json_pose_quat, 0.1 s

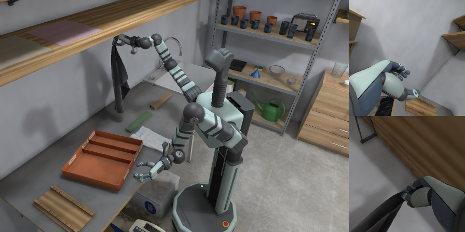R 440 -608 1437, 59 -51 -62, 46 -42 78, 0, tips 15 44 100, 18 48 105, 4 43 104, -10 41 103. L 553 160 1160, 86 -49 -12, -49 -87 0, 44, tips 12 -11 105, 18 -68 105, 4 -68 106, -11 -68 102. Base. Camera 712 861 2039, -34 -71 -62, -91 41 3
{"right": {"position": [0.440, -0.608, 1.437], "rotation": [0.393, 0.822, 0.369, 0.183], "gripper": 0.000, "thumb": [0.015, 0.044, 0.100], "index": [0.018, 0.048, 0.105], "middle": [0.004, 0.043, 0.104], "ring": [-0.010, 0.041, 0.103]}, "left": {"position": [0.553, 0.160, 1.160], "rotation": [0.171, 0.725, -0.190, 0.640], "gripper": 0.044, "thumb": [0.012, -0.011, 0.105], "index": [0.018, -0.068, 0.105], "middle": [0.004, -0.068, 0.106], "ring": [-0.011, -0.068, 0.102]}, "base": [0.000, 0.000, 0.000]}

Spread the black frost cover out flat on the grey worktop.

{"right": {"position": [0.442, -0.606, 1.438], "thumb": [0.017, 0.066, 0.085], "index": [0.017, 0.027, 0.095], "middle": [0.004, 0.037, 0.099]}}
